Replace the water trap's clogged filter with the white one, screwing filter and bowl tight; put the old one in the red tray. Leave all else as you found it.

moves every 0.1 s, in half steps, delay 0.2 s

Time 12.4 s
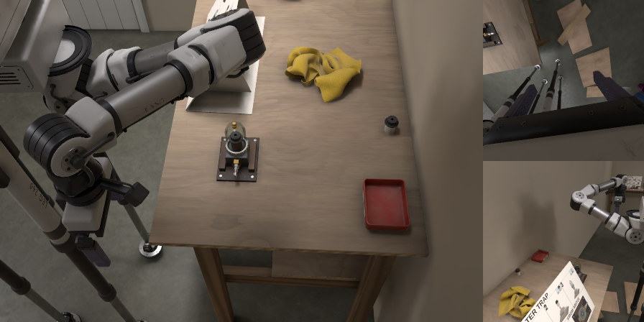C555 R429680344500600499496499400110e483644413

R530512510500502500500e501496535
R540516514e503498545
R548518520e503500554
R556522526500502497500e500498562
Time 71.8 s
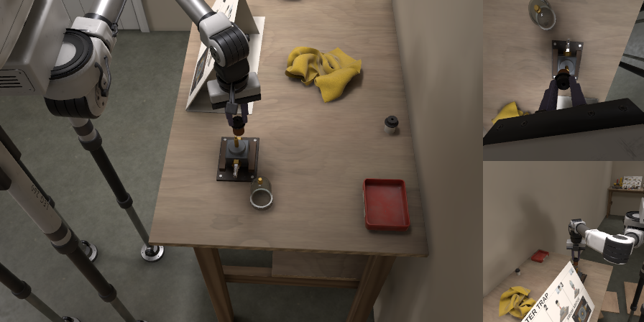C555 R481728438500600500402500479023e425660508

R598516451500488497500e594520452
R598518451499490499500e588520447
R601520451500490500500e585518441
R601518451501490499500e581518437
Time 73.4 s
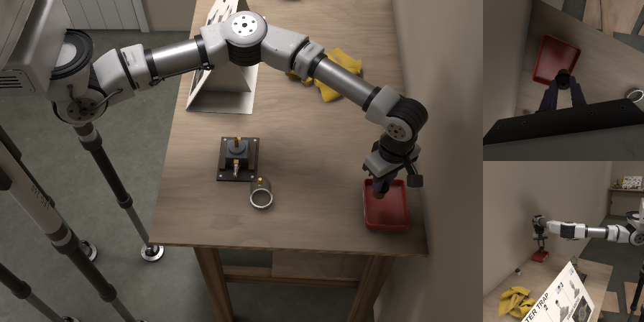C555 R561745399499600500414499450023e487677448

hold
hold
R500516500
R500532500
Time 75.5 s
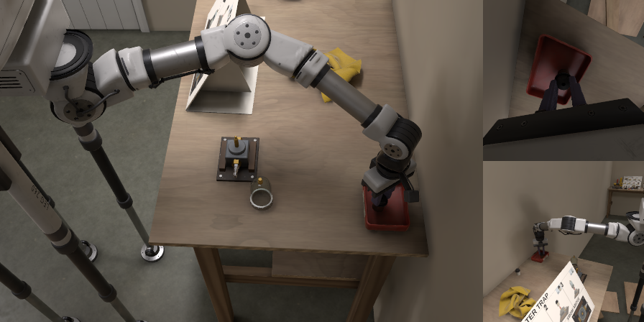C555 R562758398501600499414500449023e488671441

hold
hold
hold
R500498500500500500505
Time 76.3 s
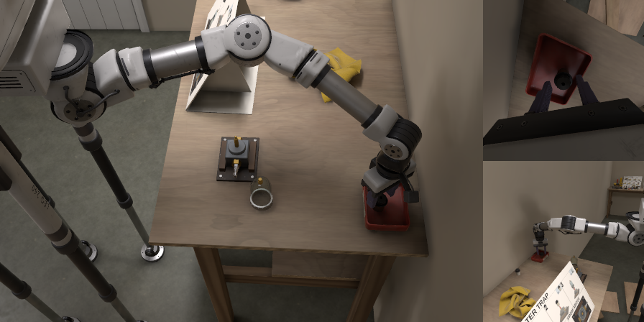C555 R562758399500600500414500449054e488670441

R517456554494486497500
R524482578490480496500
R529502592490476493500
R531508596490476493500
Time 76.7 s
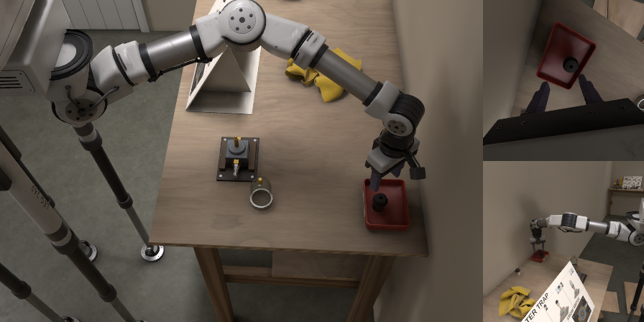C555 R565748407503600497418500442056e486665446

R532506595490476490500
R532506595490476490500
R531506596492476491500
R532506598493476490500
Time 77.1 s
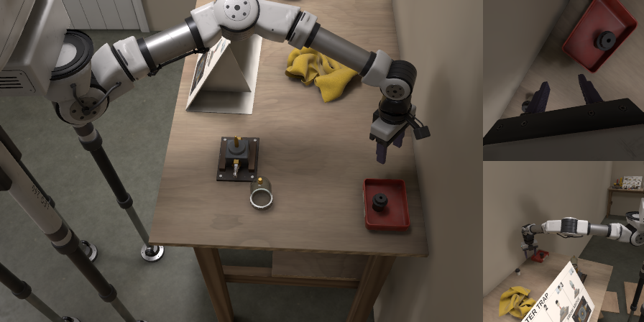C555 R572750430511599490432500427056e482668460

R531506594493476490500
R529506586493478490500
R524504569494482491500
R515502547497488494500
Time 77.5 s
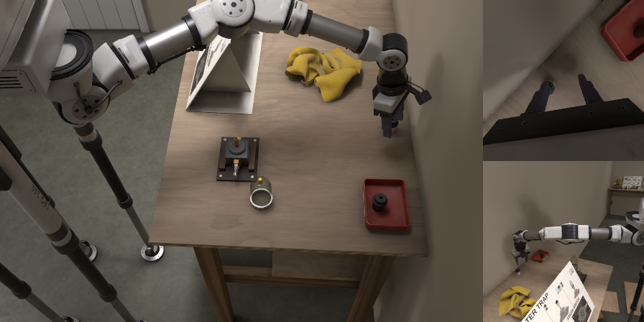C555 R578751449519597487444500417056e480671465

R510500524499494496500
R504502510
hold
hold
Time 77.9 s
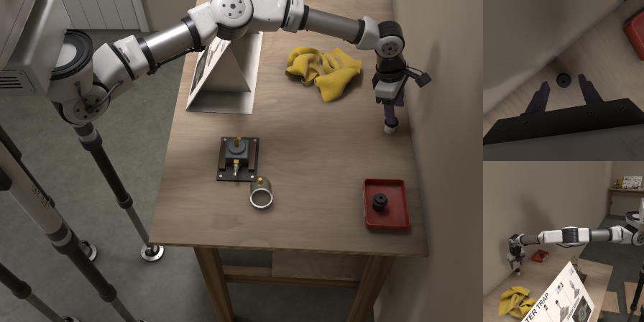C555 R581751458524596486451500413056e479675468

hold
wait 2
R501516501500498500489
R501530501500498500484
R501538501500500500500
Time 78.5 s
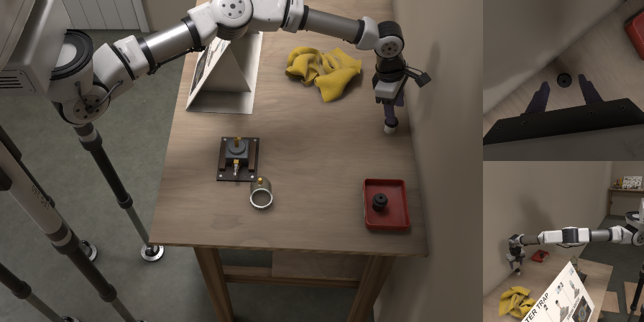C555 R581752458524596486451500413056e479676468

R501534501
R500520500
R500506500
hold
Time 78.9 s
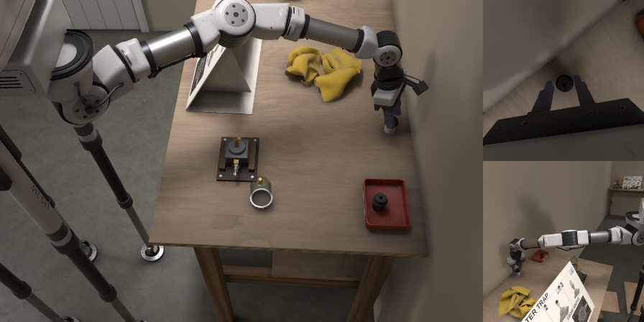C555 R581759458524596486451500413040e480680467

R500500500500500500474
R500500500
hold
hold
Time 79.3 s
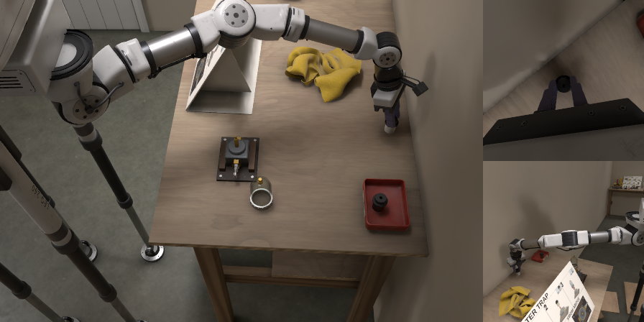C555 R581759458524596486451500413025e480680467

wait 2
R499482501
R494462500500502500500
R480436497500508500500
R463422491500516500500
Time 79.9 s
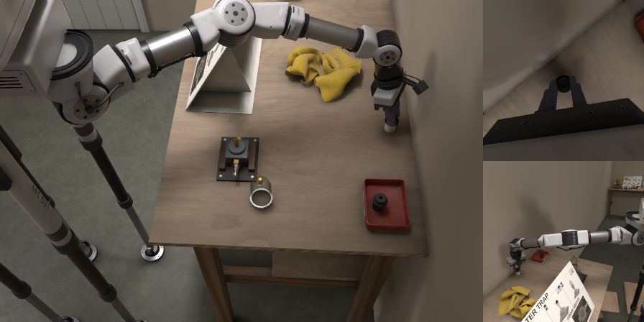C555 R581755458524596486451500413024e479677468

R445418490500524500500
R428426487499530501500
R417446484499534501500
R411468484499538501500
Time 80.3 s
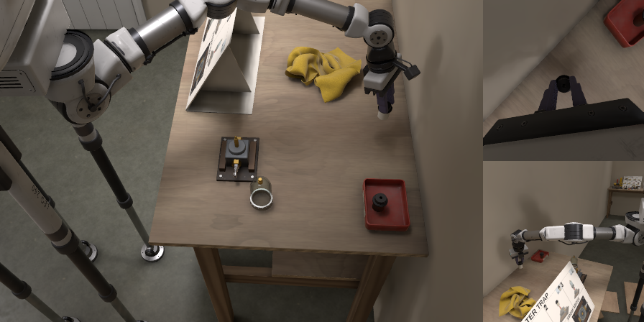C555 R572741456523596484440501420024e473666475

R408484484499540501500
R408492484499538501500
R408494484499538501500
R410494483499540501500
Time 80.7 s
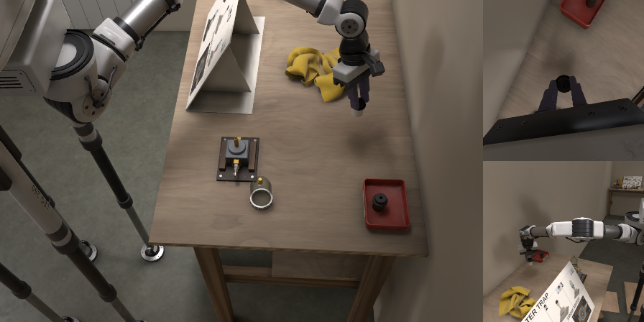C555 R553735453517596478420501440024e460655486

R410494483499540501500e446504542
R408494484499538501500e445508541
R408496484499538501500e446502534
R408494484499540501500e448500529
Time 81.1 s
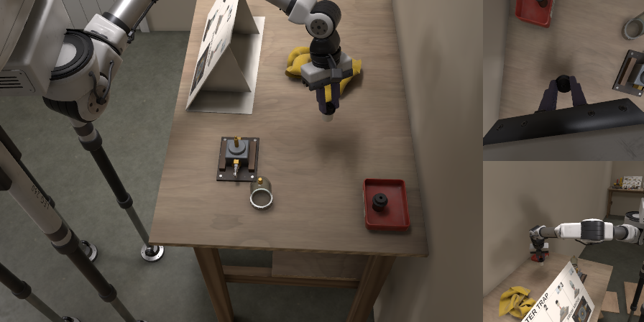C555 R531733449509596474405500468024e445652497

R408494484499540501500e447522535
R410494485500538500500e446524534
R410496485500538500500e450510524
R408494484499538501500
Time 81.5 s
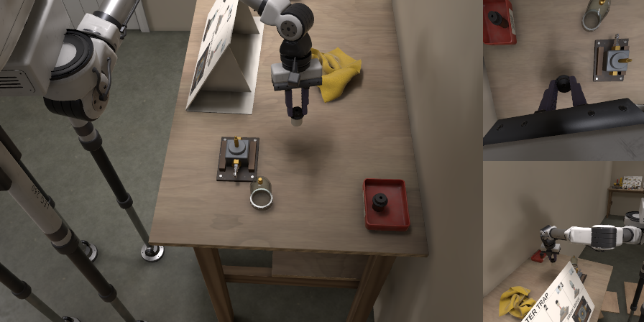C555 R513732446502596473400500493024e436653502

R408494484499538501500
R410494485499538501500
R414496487499536501500
R422496490499534501500
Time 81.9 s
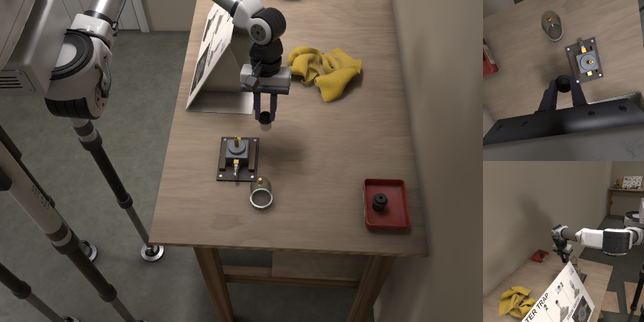C555 R494731442495596473402500521024e425654506

R441496491500526500500
R463496494500516500500
R480498497
R493500499499502501500
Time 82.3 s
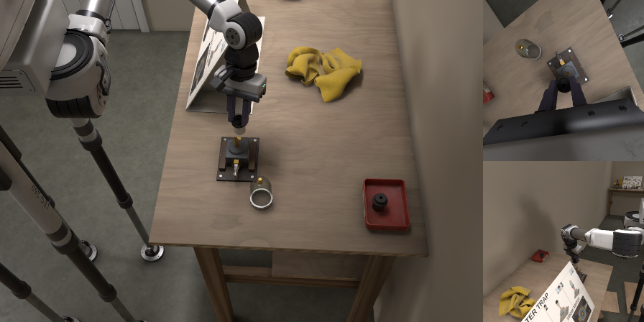C555 R479731440489596475409500542024e416653508

hold
hold
hold
hold
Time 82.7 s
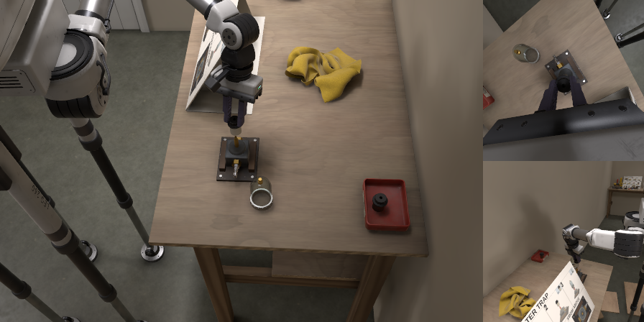C555 R477730440488596475410500543024e415653508

hold
R497514500
R497530500
R499540499
R501540499
R500536500
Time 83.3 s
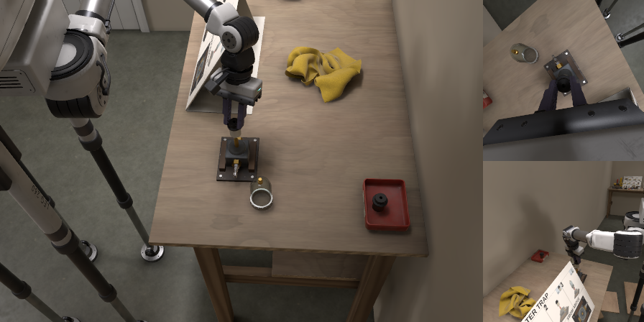C555 R477735440488596475410500543024e417655509

R500532500
R500526500
R500518500501500499518
Re501510501
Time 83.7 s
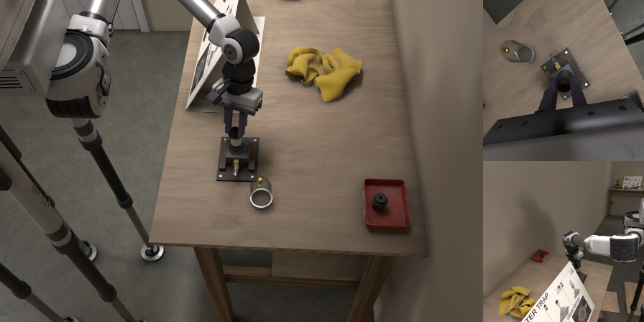C555 R477743439488596475410500543024e419658509

hold
hold
R500500503500500500500
hold
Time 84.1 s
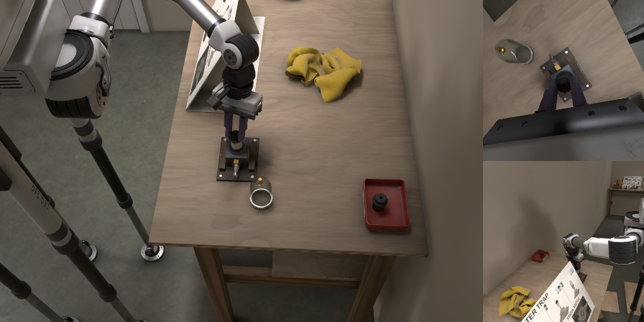C555 R477744439488596475410500543030e419660510

hold
R500500500504500499500
R500500500510500496500
R501500501517500492500
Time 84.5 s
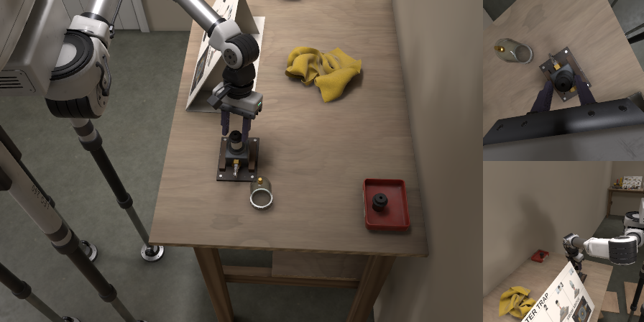C555 R477744440488596475410500543042e419660510

R501500501520500489500
R501500501523500489500e518480490
R500498500523500489500e518502496
R500498500517502492500e516510499
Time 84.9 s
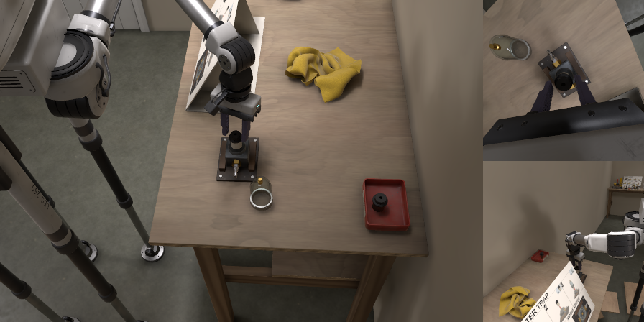C555 R477744440494599488410500543042e422653507

R501500501511494494500e510518501
R500500500507456499500e506524506
R500500500503424500500
R500500500500442500500
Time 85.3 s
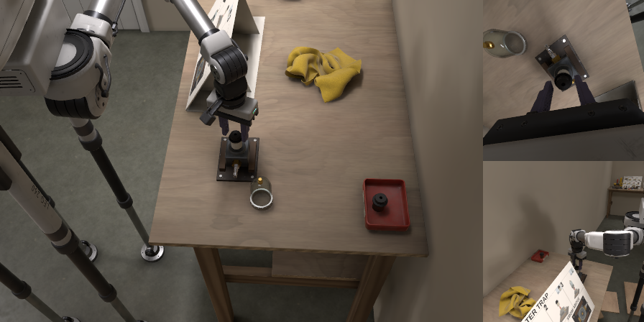C555 R477744440500600499408500538042e424657507

R500500500500478500500
R500500500
hold
R500500500500500500472
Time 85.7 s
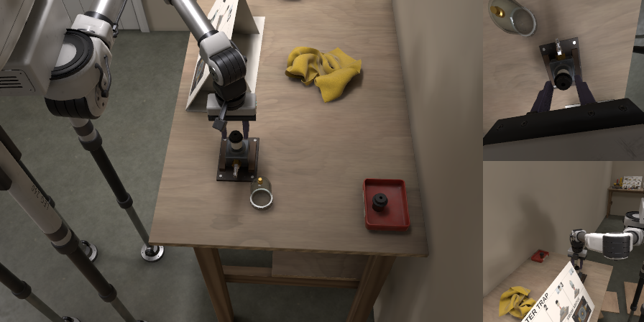C555 R477744440500600500400500506042e424657507

hold
hold
hold
hold
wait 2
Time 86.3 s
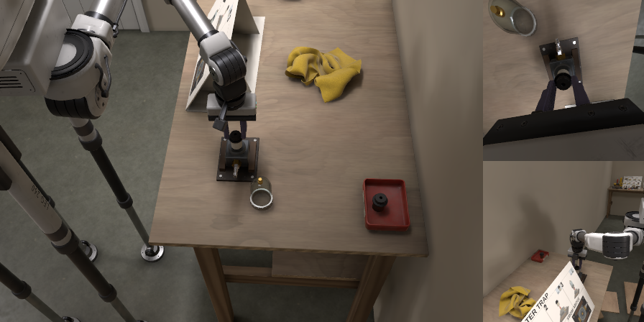C555 R477744440500600500400500505025e425657507

hold
R500500500500508500500
R500500500500546500500
R500500500500588500500
R500500500500608500500
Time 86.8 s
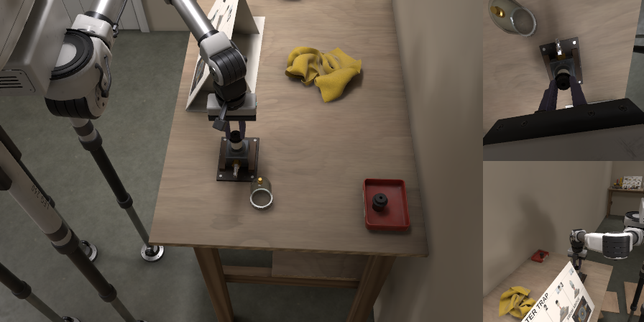C555 R477744440500600500400500508024e425657507

R500500500499610499500
R500500500499610499500
R500500500499612499500
R500500500499612499500e494516506
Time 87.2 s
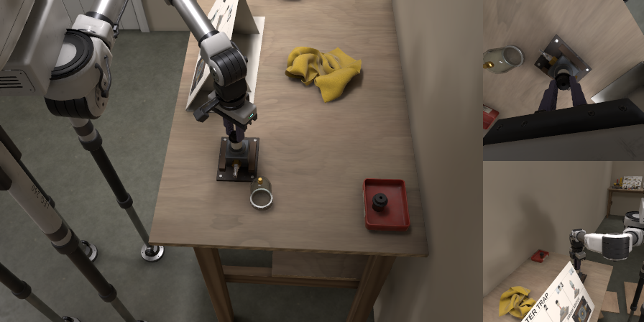C555 R477744440500600500431500572024e425658508

R500500500499610499500
R500500500497610500500
R500500500497610500500
R500500500497610500500
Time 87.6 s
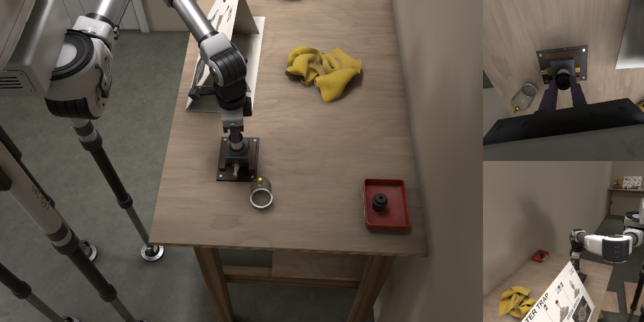C555 R477744440500600501507499600024e425660508

R501500499497612500500
R501500499497612500500
R499500499497610500500
R499500499497610500500
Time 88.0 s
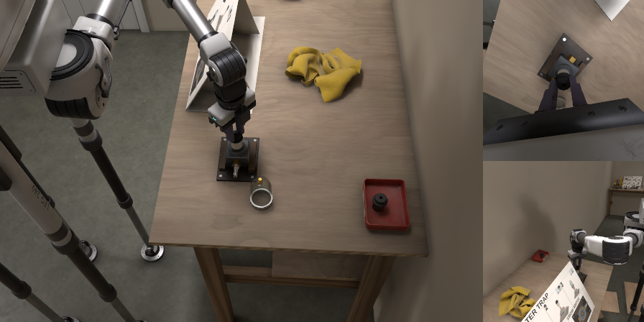C555 R477744440500600501578499562024e424661509

R499500499500612500500
R499500499500612500500
R499500499500610500500
R499500499499610499500
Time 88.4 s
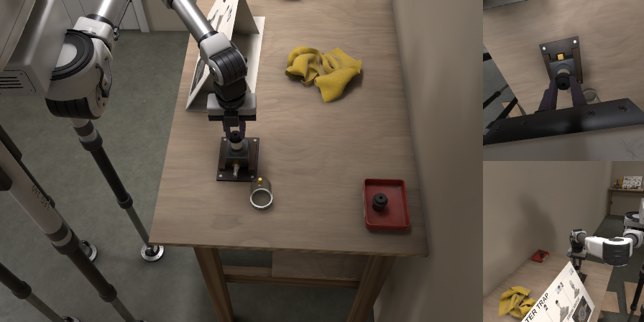C555 R477744440500600500597500474024e424663509

R499500499497612500500
R499500499499612499500e497512503
R499500499499610499500
R499500499497610500500
